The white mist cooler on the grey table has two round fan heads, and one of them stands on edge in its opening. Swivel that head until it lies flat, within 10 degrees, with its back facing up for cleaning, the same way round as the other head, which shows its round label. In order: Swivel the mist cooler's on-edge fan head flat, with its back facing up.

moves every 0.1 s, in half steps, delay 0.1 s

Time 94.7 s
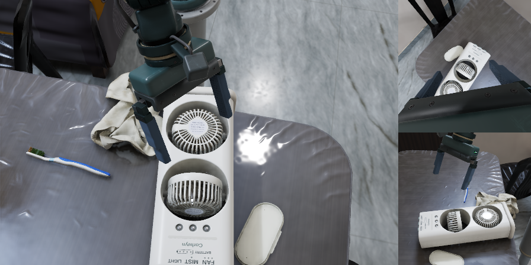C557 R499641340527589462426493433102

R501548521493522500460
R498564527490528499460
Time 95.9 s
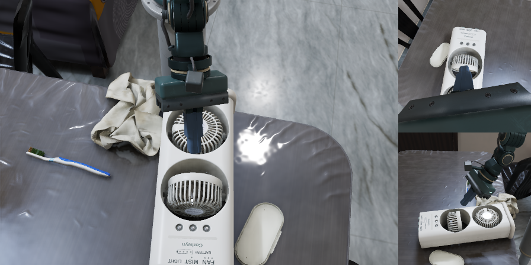C557 R498669350506580441405486472000

hold
R499502487
R499506468
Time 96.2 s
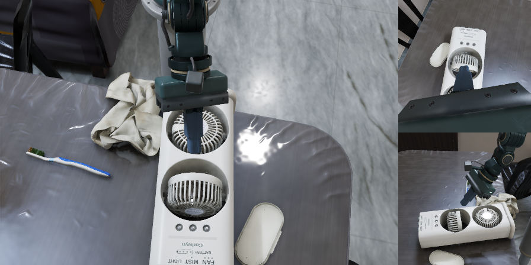C557 R498669350506581441405486472000

R498512452
R499518442
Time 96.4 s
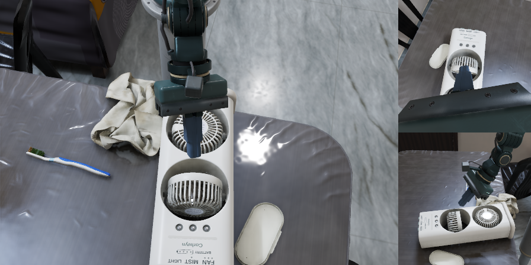C557 R498670346506580441405486472000

R500528439
R500536443
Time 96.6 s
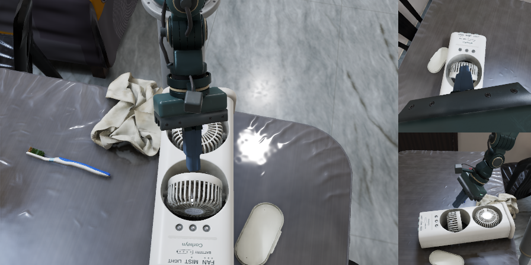C557 R498672340506581441405486472000

R499544456
R498546471
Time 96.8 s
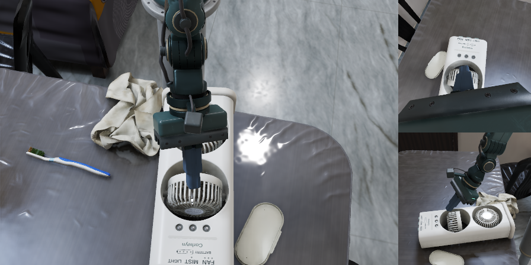C557 R498675335506581441405486472000

R499542484
R500534493
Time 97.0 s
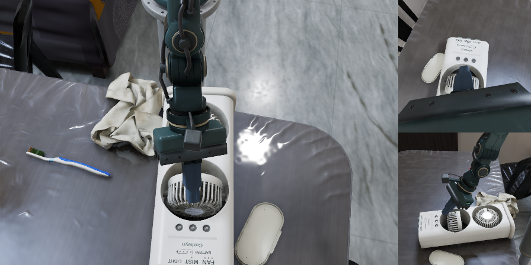C557 R498680332506581441405486472000

R500518507
R500500519
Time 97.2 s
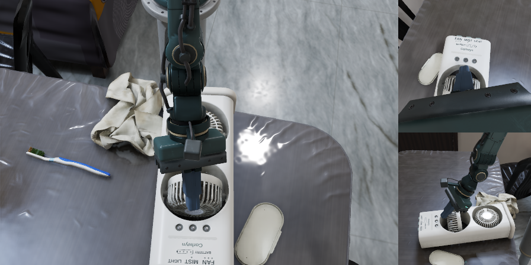C557 R498684331506581441405486472000

R501490528
R501488532
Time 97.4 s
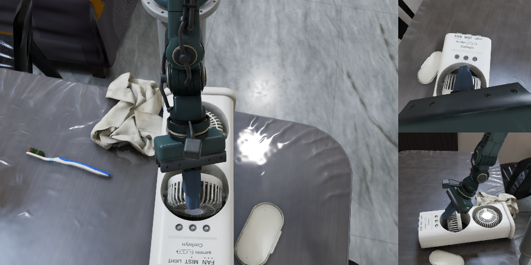C557 R498684333506580441405486472000

R501492537
R501498537
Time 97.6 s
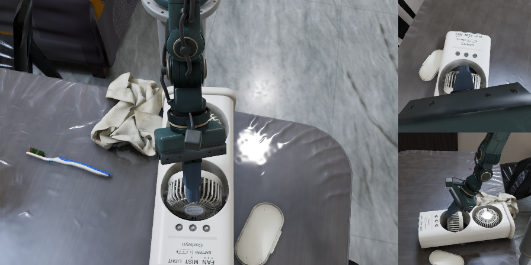C557 R498683336506580440405486472000

R501504537
R502508534
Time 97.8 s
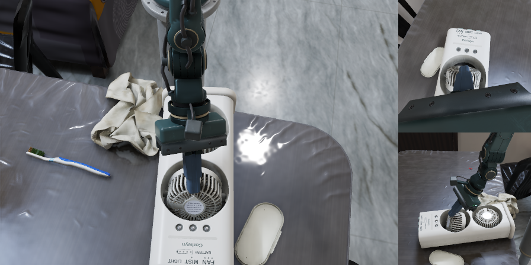C557 R498682339506580440405486472000

R502512534
R503516531
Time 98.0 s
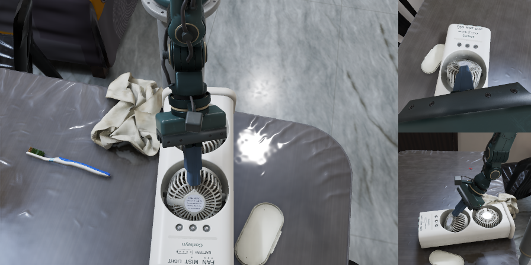C557 R498683343506580440405486472000

R503520528
R503524528
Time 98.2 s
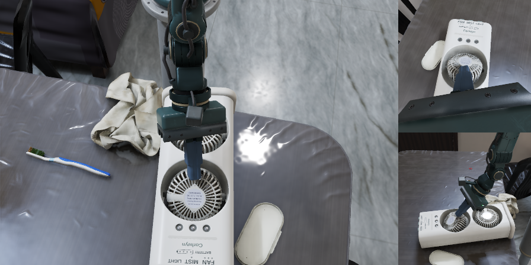C557 R498684346506580440405486472000

R504522521
R503516512
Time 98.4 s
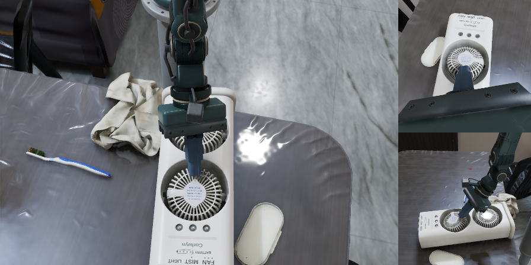C557 R498687350505580441405486472000

R503510505
R501506502
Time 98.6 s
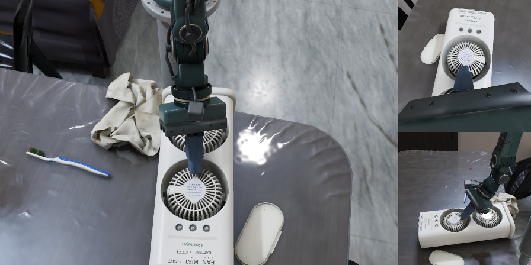C557 R498688350505580441405486472000

hold
hold
R501476502
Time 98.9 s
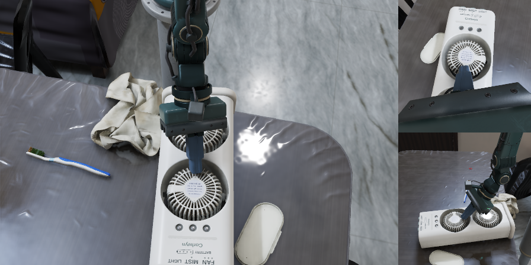C557 R499688351505580441405486472000

R500448504500500500540
R500424507500500500540
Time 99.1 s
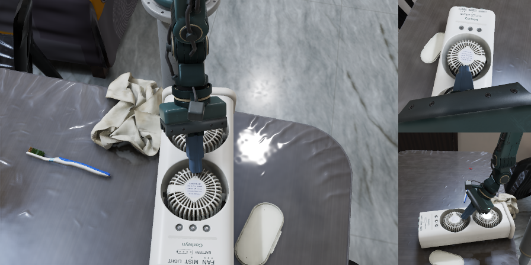C557 R499686351506581441405486472000

R498416513500500500540
R498412515500500500540
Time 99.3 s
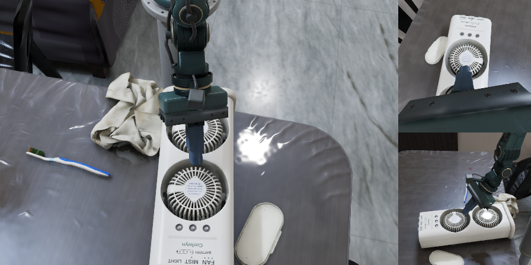C557 R499676352506580441405486472000

R497414518500500500540
R499426517500500500540
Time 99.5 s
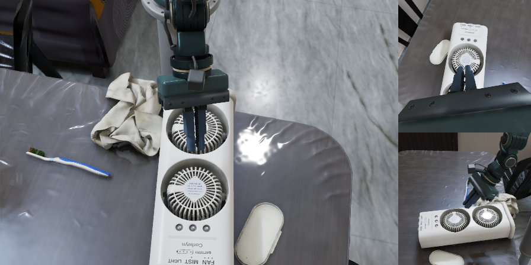C557 R498667354506580441405486472027

R498444515500500500540
R500470507500500500540
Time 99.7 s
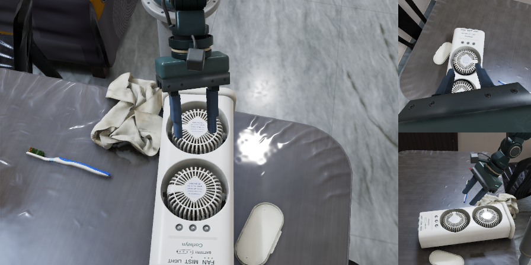C557 R498661356506580441405486472056

R499490503500500500534
R500498500
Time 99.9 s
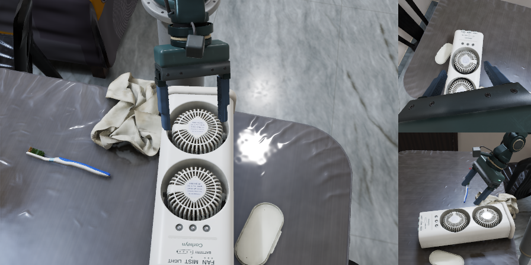C557 R498657357506580441405486472106

hold
hold
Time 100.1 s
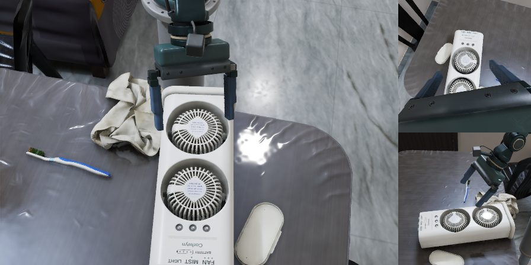C557 R498657357506581441405486472110

hold
hold
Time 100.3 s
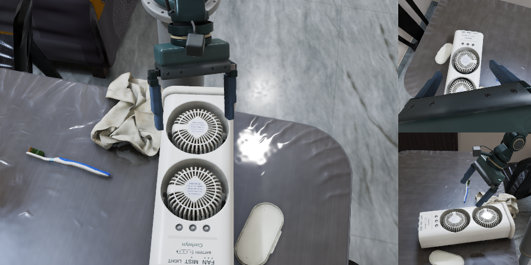C557 R498657357506580441405486472110

hold
hold
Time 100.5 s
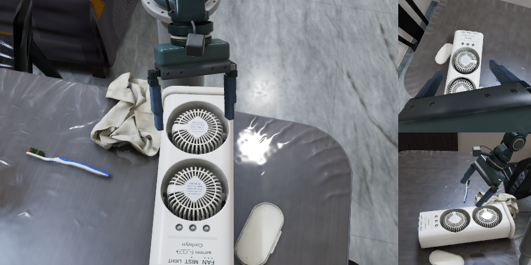C557 R498657357506580441405486472110

hold
hold
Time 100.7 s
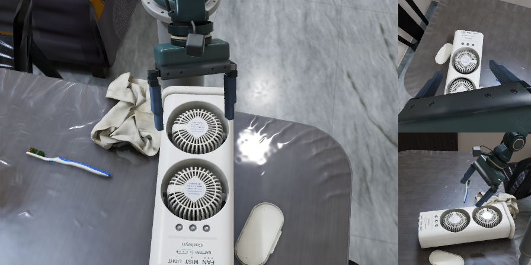C557 R498657357506580441405486472110

done
